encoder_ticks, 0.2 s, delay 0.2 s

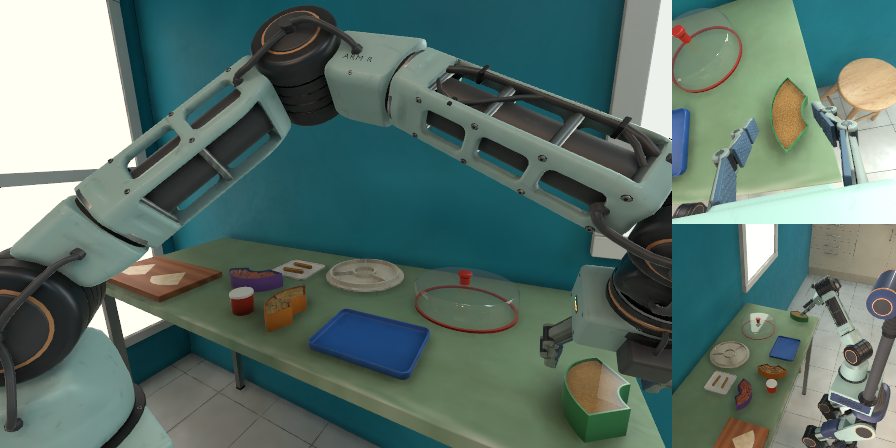R joints 24 49 -52 91 83 73 65, 486 -425 87, 62 12 -78, 19 -98 0, 86. Torso joints 259. Base. Camera 21 -404 359, 73 64 -22, 65 -76 -5
2325,2607,1460,3089,2994,2882,2783,86,259,0,0,2048

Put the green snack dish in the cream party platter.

2323,2607,1462,3092,3000,2875,2779,86,259,0,0,2048
